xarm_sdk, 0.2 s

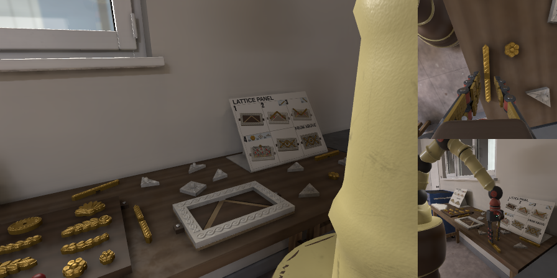R 398 -425 861, 0 0 -100, 99 -16 0, 30. Base. Camera -51 256 1160, 91 -32 -27, -35 -94 -5
arm.set_servo_cartesian([398.4, -425.4, 860.5, 179.8, 0.0, 81.1])
arm.set_gripper_position(194)
base.move(0.0, 0.0, 0.0)

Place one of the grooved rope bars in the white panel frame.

arm.set_servo_cartesian([398.0, -424.5, 853.8, 179.8, 0.0, 81.1])
base.move(0.1, 0.1, 0.0)
